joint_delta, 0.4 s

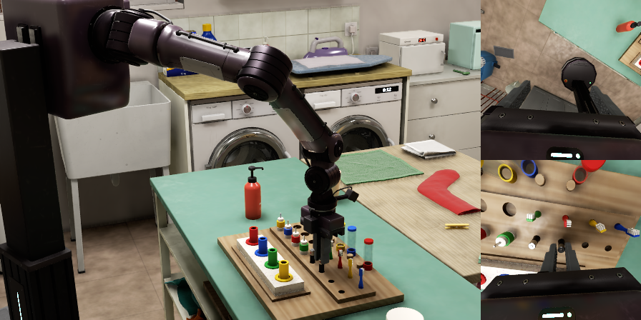R joints 65 67 -111 76 -45 1 112, 392 -482 72, 0 0 -100, -19 -98 0, 14. L joints -1 135 22 124 -73 46 141, 369 299 535, 0 0 -100, 0 -100 0, 110. Torso joints 921. Base. Camera -718 -1385 809, 65 69 -32, 72 -69 -3

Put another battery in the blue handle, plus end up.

R507509503510491497498486 B500500500
